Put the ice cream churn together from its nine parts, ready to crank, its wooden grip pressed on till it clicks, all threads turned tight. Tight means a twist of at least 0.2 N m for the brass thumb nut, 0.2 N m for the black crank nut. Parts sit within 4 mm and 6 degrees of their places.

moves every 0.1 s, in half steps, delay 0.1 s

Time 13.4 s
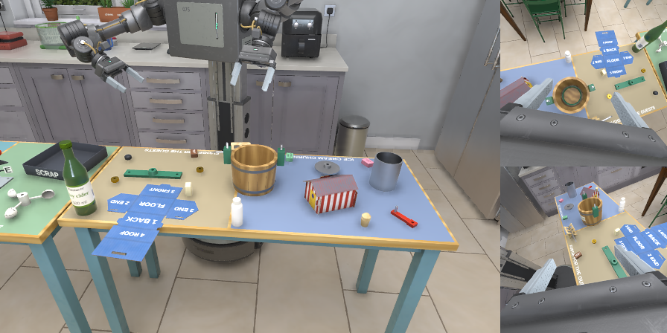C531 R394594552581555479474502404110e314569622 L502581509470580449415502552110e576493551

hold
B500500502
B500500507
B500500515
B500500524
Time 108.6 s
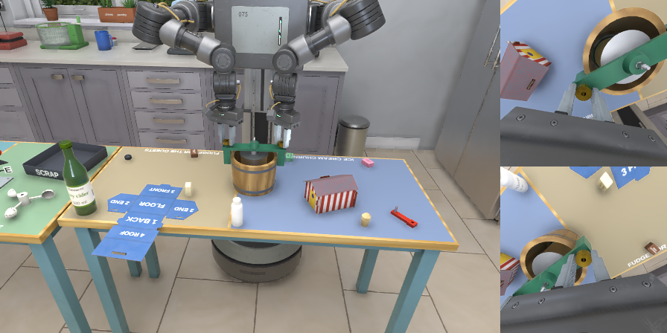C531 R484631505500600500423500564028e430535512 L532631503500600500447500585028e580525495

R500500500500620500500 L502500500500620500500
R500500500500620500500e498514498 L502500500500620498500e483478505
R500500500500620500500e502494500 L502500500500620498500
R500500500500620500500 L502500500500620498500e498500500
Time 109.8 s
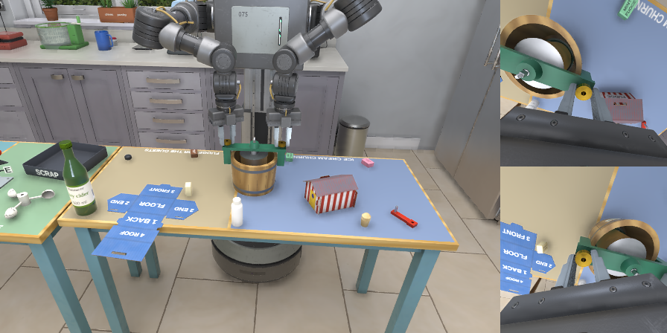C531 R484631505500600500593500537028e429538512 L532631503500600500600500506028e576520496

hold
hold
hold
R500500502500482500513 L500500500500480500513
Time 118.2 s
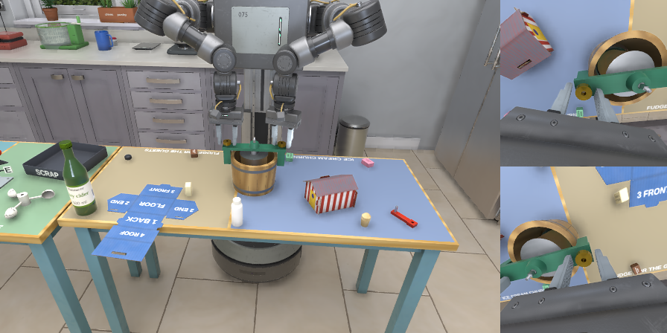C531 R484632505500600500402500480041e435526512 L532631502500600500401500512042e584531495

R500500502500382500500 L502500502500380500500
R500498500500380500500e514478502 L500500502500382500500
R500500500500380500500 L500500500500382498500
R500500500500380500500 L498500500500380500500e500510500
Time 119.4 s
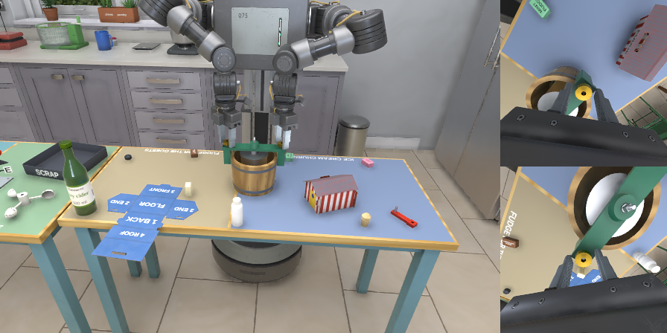C531 R484632505500600500581500441037e439519513 L532631503500600500558500419039e586537494

R500500502500446500500 L500500500500446500500
R500500500500488500500 L500500500500486500500e496496501
R500500500500526500500 L500500500500526500500
R500500500500560500500 L500500500500562500500
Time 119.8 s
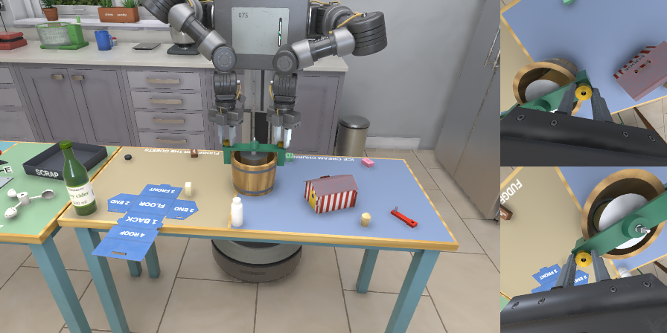C531 R484631505500600500589500454029e440519513 L532631503500600500570500428029e586537494

R500500500500584500500 L500500500500584500500
R500500500500602500500e488516498 L500500500500602500500e494486499
R500502500500612500500 L500500500500612500500
R500502500500618500500 L500500500500618500500
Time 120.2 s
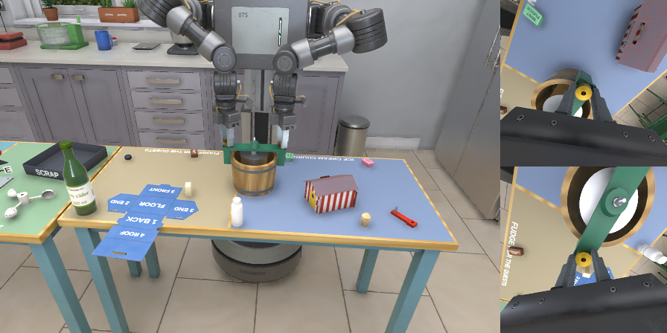C531 R484631505500600500542500409029e438522512 L532631503500600500511500401029e585535494

R500500500500620500500 L500500500500618500500e490486502
R500500500500618500500 L500500500500618500500
R500502500500618498500e490516500 L500500500500618500500
R500502500500618498500 L500500500500618500500
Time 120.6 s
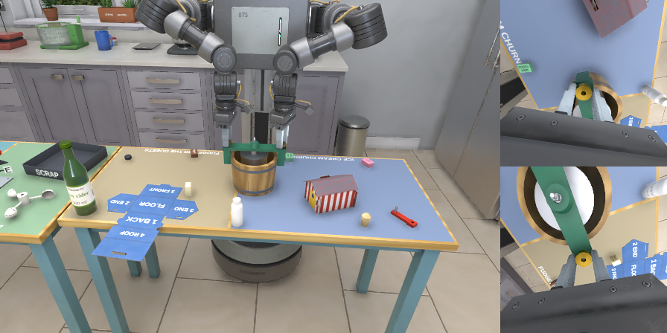C531 R484631505500600500463500407029e435526512 L532631503500600500435500424029e584532495

R500502500500620500500 L500500500500620500500e488480502
R500502500500618500500 L500500500500618500500
R500502500500618500500 L500500500500620500500
R500502500500618500500 L500500500500618500500
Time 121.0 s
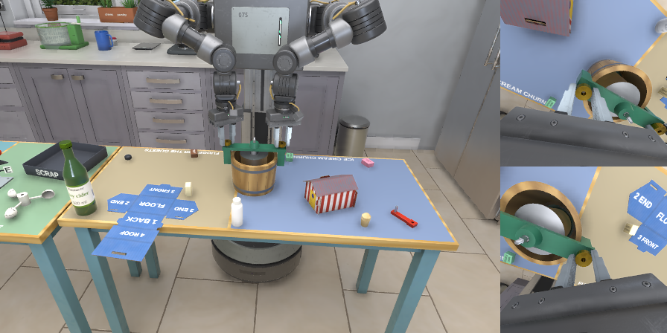C531 R484631505500600500404500474029e432530512 L532632503500600500400500506029e582529495

R500502500500620500500 L500500500500618500500e488482502
R500502500500620500500 L500500500500618500500
R500502500500618500500e492516499 L500500500500618500500
R500502500500618500500 L500500500500620500500
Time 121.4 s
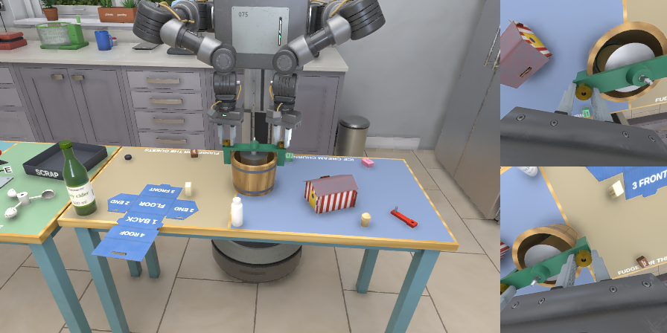C531 R484632505500600500410500544029e430534512 L532632503500600500429500570029e580525495

R500502500500618500500 L500500500500618500500
R500502500500618500500 L500500500500618500500e486482504
R500502500500618500500e498502498 L500500500500618500500e494490503
R500502500500620500500e502492500 L500500500500620500500e502504500
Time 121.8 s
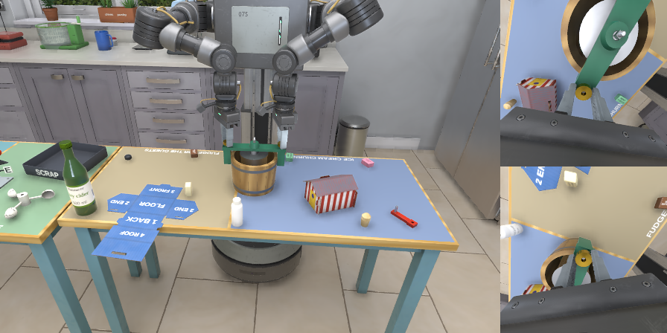C531 R484632505500600500471500596029e429537512 L532632503500600500503500600029e578523496

R500502500500616500490 L500500500500616500490
R500502500500604500490 L500500500500604500490
R500500500500588500490e494510499 L500500500500588500490
R500500500500566500500e502494500 L500500500500566500500e502502500
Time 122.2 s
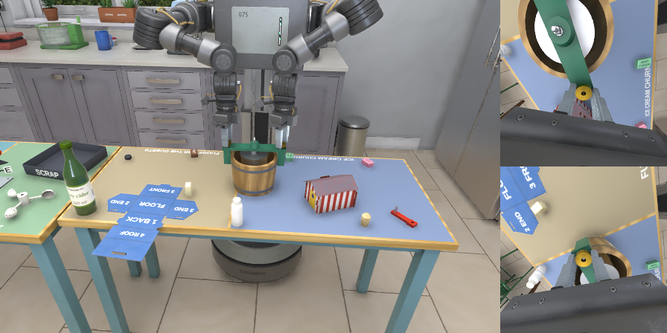C531 R484632505500600500542500591028e429538512 L532632503500600500568500573028e578522496

R500500500500548500500e506482497 L500500500500548500500e508510499
R500500500500538500500 L500500500500538500500
R500500500500534500500 L500500500500534500500
R500500502500534500500 L500500500500534500500
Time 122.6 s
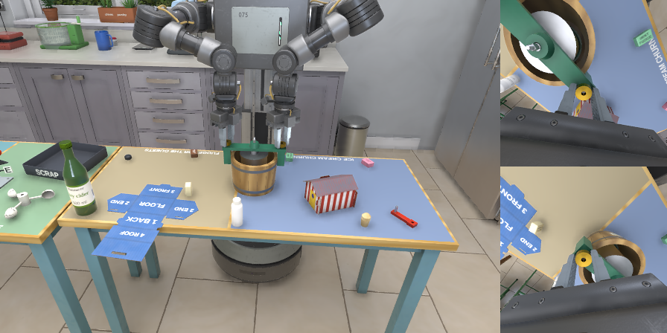C531 R484632505500600500567500575028e430537512 L532632503500600500587500549028e579523496

R500500502500534500500 L500500500500532500500
R500500502500528500500 L500500500500528500500
R500500502500520500500 L500500500500520500500
R500500500500510500500 L500500500500510500500
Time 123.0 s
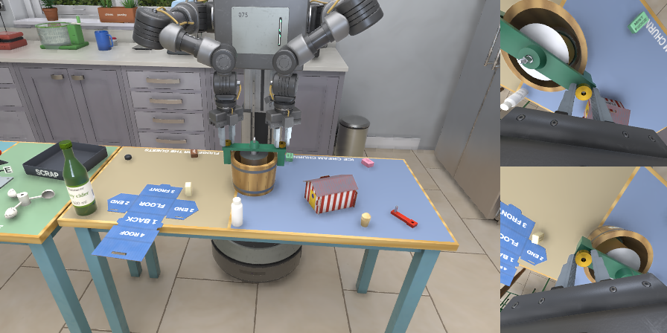C531 R484632505500600500580500560028e429538512 L532632503500600500595500532028e579523496

L500500500500504500500
hold
hold
R500500500500482500513e504488499 L500500500500482500513
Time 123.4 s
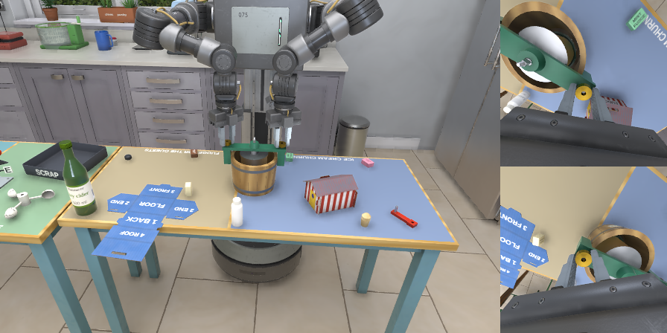C531 R484632505500600500581500559028e429538512 L532632503500600500595500530028e578523496

R500500500500462500500 L500500500500462500500
R500500500500438500500 L500500500500438500500
R500500500500420500500 L500500500500420500500
R500500500500402500500 L500500500500402500500
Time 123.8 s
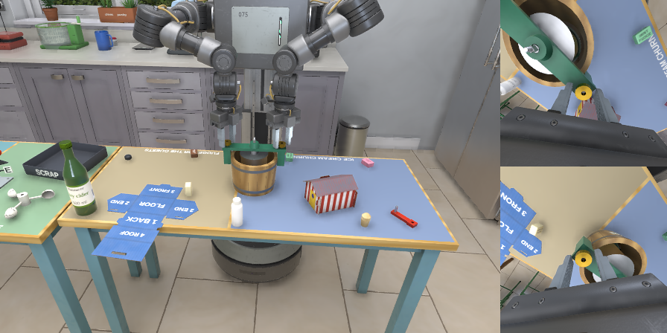C531 R484632505500600500546500589041e430535512 L532632503500600500572500570041e580525495

R500500502500392500500e504480499 L500500500500392500500
R500500502500388500500 L500500500500388500500
R500500500500386500500 L500500502500386500500
R500500500500386500500e512478500 L500500502500386500500e508512499
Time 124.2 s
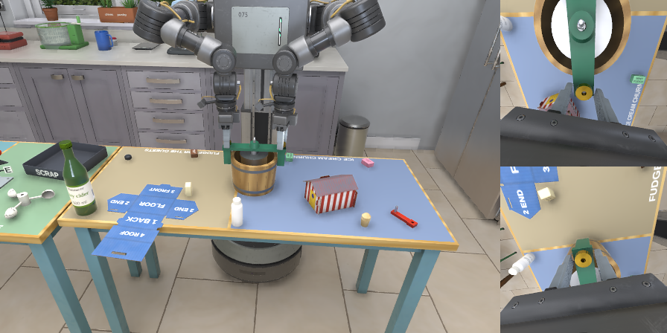C531 R484632505500600500479500598041e432532512 L532632503500600500511500599041e582528495

R500500500500386500500 L500500500500386500500
R500498500500386500500 L500500500500386500500
R500498500500384500500 L500500500500386500500
R500500502500386500500e508480501 L500500500500386500500e504512499
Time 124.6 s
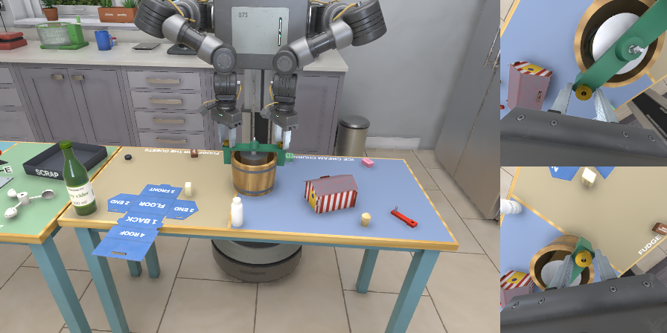C531 R484632505500600500411500546041e434528512 L532632503500600500430500572041e584531495

R500500500500386500500 L500500500500386500500
R500500500500386500500e516476501 L500500502498386500500
R500500500500386500500 L500500502500386500500
R500498500500386500500 L500500500500386500500
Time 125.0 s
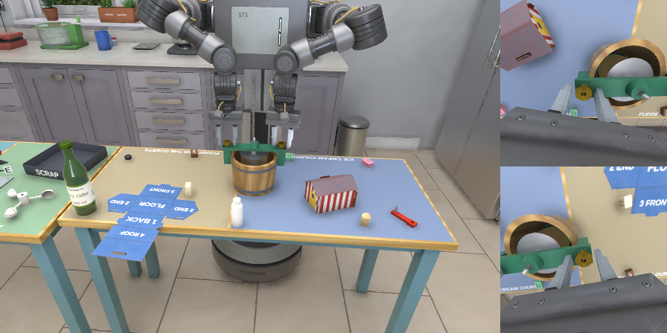C531 R484632505500600500402500478041e436524512 L532632503500600500401500511041e585534494

R500500500500386500500 L500500500500386500500
R500500500500386500500 L500500500500386498500e498512500
R500500500500386500500e500496500 L500500500500386500500
R500498500500386500500 L500500500500386500500
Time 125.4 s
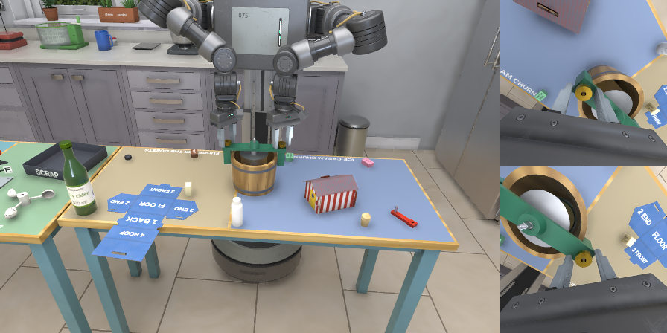C531 R484632505500600500455500411041e438522512 L532632503500600500429500430041e586537494

R500498500500386500500 L500498500500384500500e496494501
R500502502500386500500e498504500 L500502502500384500500e494490499
R500500502500386500500 L500498500500386500500
R498500500500386500500 L500500500500386500500
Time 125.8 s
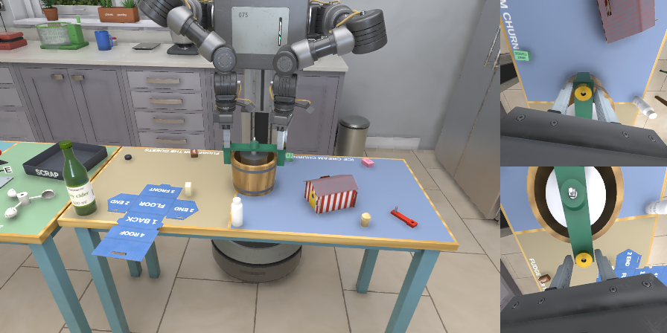C531 R484632506500600500522500402041e438521512 L532632503500600500490500400041e586536494

R498500500500386500500e498504500 L500500500500388500500e502508498
R502500500500394500500 L500500500500394500500e492490501
R502500500500404500486 L500498500500404500485
R498500500500424500500 L498498502500424500500e496496501
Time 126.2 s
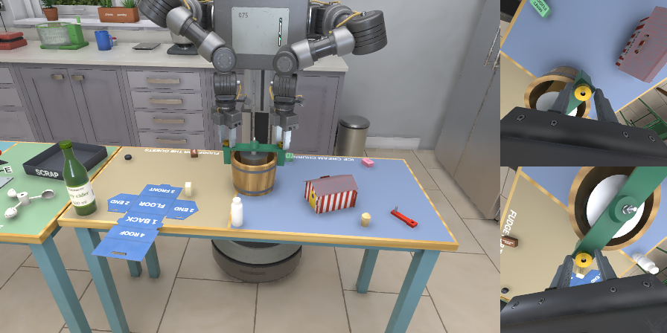C531 R484632505500600500582500442041e438521512 L532632502500600500559500419041e585536494

R498498500500448500500 L500500502500448500500
R500498500500488500500 L500500500500488500500
R500500500500526500500 L500502500500526500500
R500500500500562500500 L500502500500562500500
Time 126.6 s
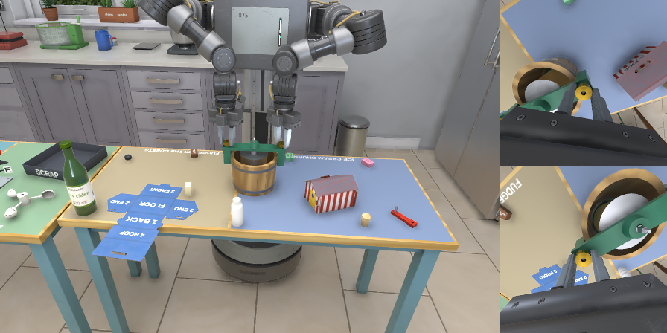C531 R484632505500600500589500454028e439520512 L532632503500600500570500428029e585536494

R500500500500584500500 L500502500500584500500e494490501
R500500500500602500500 L500502500500602500500
R500500500502612500500 L500502500500614500500
R500500500502618500500 L500502500500620500500e490484502
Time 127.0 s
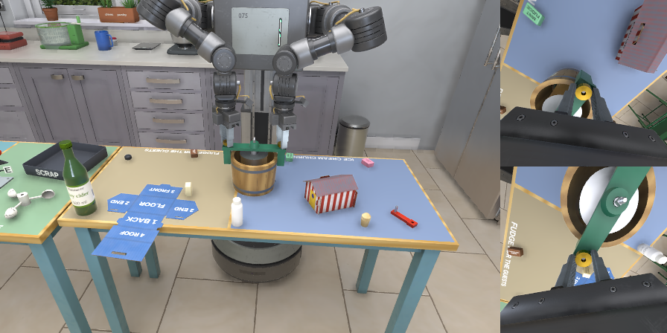C531 R484632505500600500542500409028e436524512 L532632503500600500512500401029e585534495

R502500500500618500500 L500502500500620500500
R502500500500618500500e490518498 L500502500500618500500
R502500500500618500500 L500502500500618500500
R502500500500620500500 L500502500500618500500
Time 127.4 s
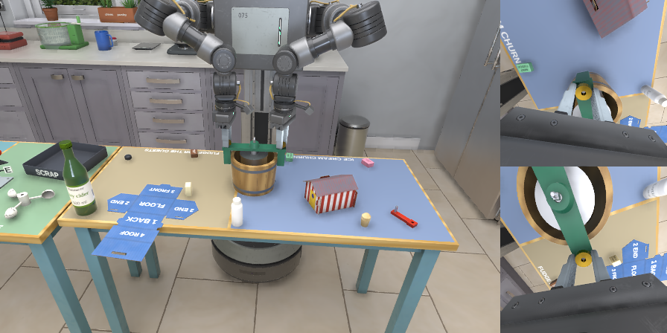C531 R484632506500600500463500407028e434528512 L532632503500600500435500424029e583531495

R500500500500618500500 L500502500500618500500e488482502
R500500500500618500500 L500502500500618500500
R500500500500618500500e490514500 L502500500500618500500
R500500500500618500497 L500500500500618500500
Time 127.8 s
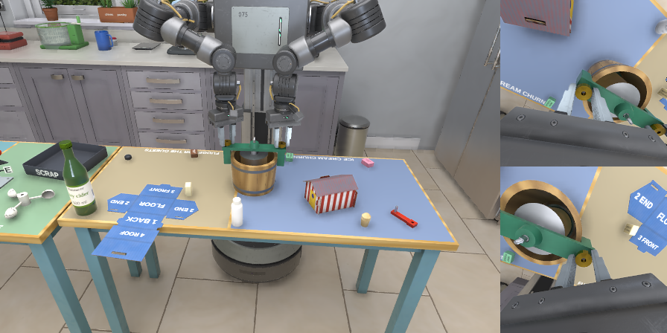C531 R484632505500600500404500474028e431532512 L532632503500600500400500505029e581528495

R500500500500618500500 L500500500500620500500
R500502500500618500500 L500498500500618500500
R500502500500620500500 L500498500500620500500e488482504
R500500500500618500500e494514501 L500498500500618500500
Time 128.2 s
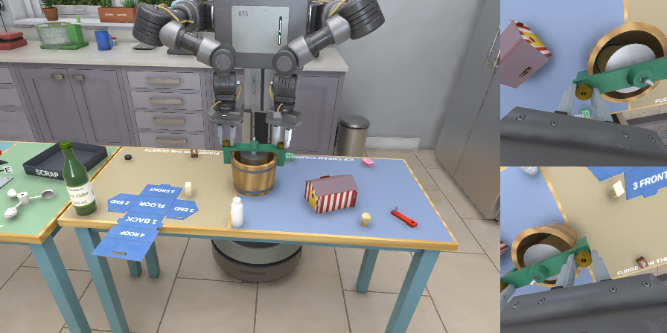C531 R484632505500600500410500543029e430536512 L532632503500600500428500570029e580525495

R502500500500618500500 L500500500500618500500
R502500502500618500500e504496499 L498500502500618500500e498500500
R504500501500620500500 L498500502500620500500
R504500499500618500500e502502500 L500500502500620500507
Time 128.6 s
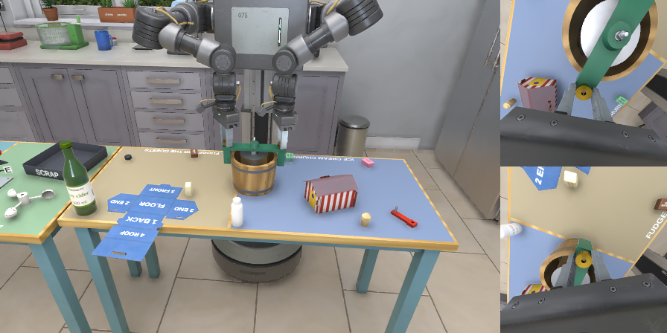C531 R484632506500600500469500595029e429537512 L532632503500600500501500600029e579523496

R502500500500618500490e500504500 L500500502500618500490e498498500
R500500498500606500490 L498500500500604500500
R500500498500590500490e498506500 L500500500500588500500
R500500500500566500500 L500500500500566500500
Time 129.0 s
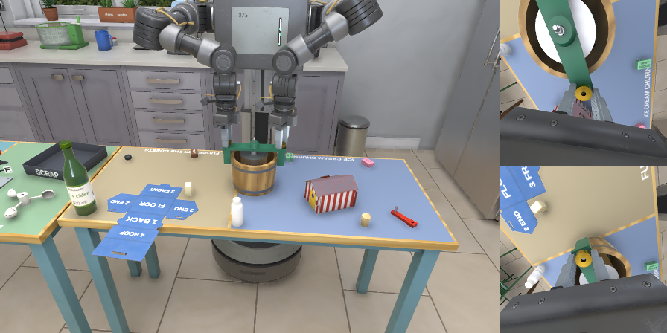C531 R484632506500600500545500589028e429538512 L532632503500600500571500570028e578522496

R500500500500548500500e504492497 L500500500500550500500e504504499
R500500498500540500500e508482497 L500500502500540500500e514516498
R499500496500538500500 L502500502500538500500
R498500498498538500500 L502500502502538500500
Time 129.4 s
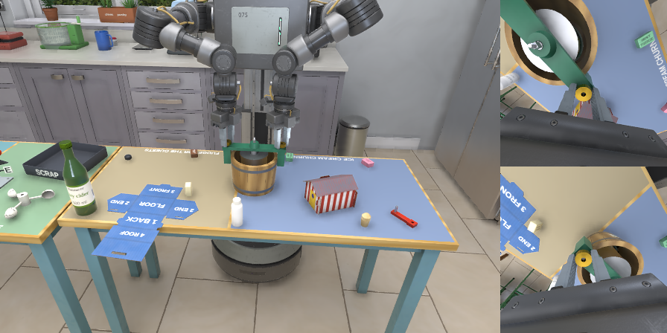C531 R484632506500600501564499576028e430537512 L531632502500600499585501552028e579524496

R498500498498536500500 L502500502502536500500
R498500498500530500500 L501500504500530498500
R498500498500522500500 L502500502500522498500
R498500498500514500500 L502500502500514500500
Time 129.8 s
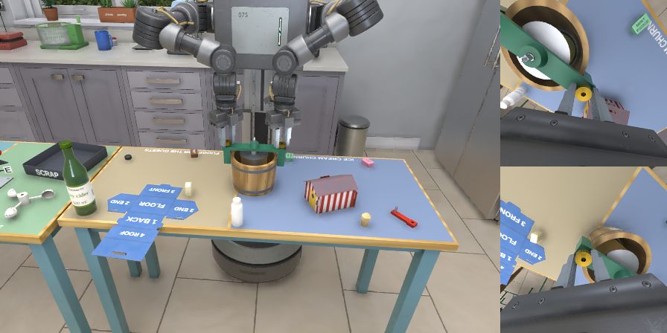C531 R484632506500600500579499562028e429538512 L531632503500600499594500534028e578523496

hold
hold
R498500498500482502514 L502500502500482500513
R498500498498462500500e504486499 L502500502500462500500
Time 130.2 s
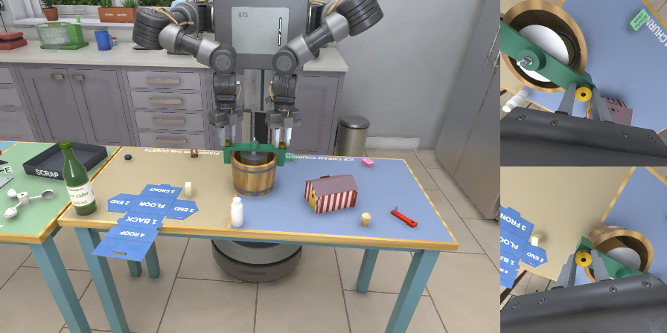C531 R484632505500600500578500562028e429538512 L531632503500600500594500534028e579524496

R498500500500436500500 L502500498500436500500
R500500502500416500500 L500500500500418500500
R500502502500400500500 L498500500500402500500
R500500500500392500500 L500498500500394500500
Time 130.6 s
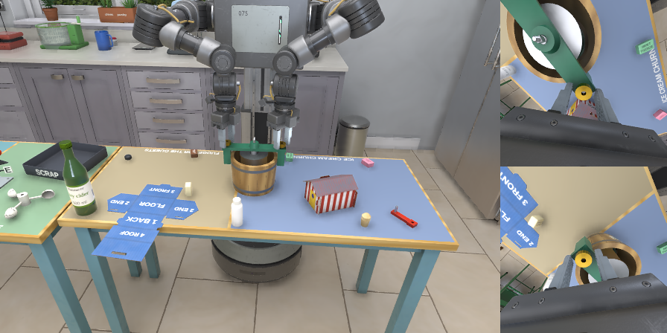C531 R484632506500600500536500593042e430535512 L532632503500600500563500577041e580526495

R500498500500388500500e512476500 L500500500500388500500
R500498500500386500500 L500500500500388500500
R500498500498386500500 L500500502500386500500e508512499
R500498500500386500500 L500498502500386500500
